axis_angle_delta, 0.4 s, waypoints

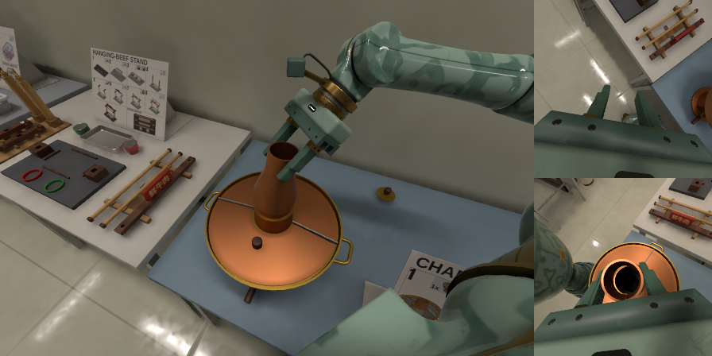R 390 -193 352, 7 67 -74, 99 -11 -1, 56. L 447 337 323, 46 -8 -88, -18 -98 0, 44. Base. Head -28 47. Camera 139 -38 627, 60 -32 -73, -47 -88 0

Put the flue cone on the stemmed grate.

right position: 0.0 0.4 0.1; rotation: -0.97 -0.26 0.00 0.7; gripper: 4.6
left position: 0.0 0.0 0.0
base: 0.0 0.0 0.0
head: 0.1 -0.1
